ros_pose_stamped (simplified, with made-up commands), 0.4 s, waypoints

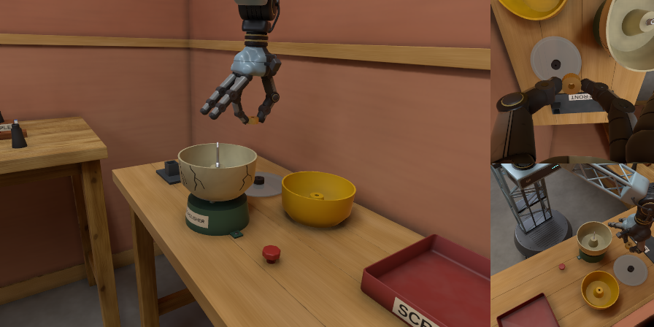R 867 56 233, -2 0 -100, -96 27 2, 25, tips 0 -27 175, 30 126 156, 0 22 179, -30 126 156. Camera 225 -576 420, 66 67 -34, 72 -69 3
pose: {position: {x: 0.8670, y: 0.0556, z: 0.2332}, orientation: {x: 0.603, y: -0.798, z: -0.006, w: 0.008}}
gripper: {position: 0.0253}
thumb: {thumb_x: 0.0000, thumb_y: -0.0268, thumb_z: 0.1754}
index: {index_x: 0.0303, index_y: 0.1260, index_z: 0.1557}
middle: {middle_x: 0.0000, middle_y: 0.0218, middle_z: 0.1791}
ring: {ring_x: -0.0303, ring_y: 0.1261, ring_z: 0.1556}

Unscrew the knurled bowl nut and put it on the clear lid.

pose: {position: {x: 0.9249, y: 0.0764, z: 0.1894}, orientation: {x: 0.518, y: -0.855, z: 0.000, w: 0.002}}
gripper: {position: 0.0103}
thumb: {thumb_x: 0.0000, thumb_y: -0.0147, thumb_z: 0.1719}
index: {index_x: 0.0303, index_y: 0.1255, index_z: 0.1562}
middle: {middle_x: 0.0000, middle_y: 0.0029, middle_z: 0.1721}
ring: {ring_x: -0.0303, ring_y: 0.1256, ring_z: 0.1560}
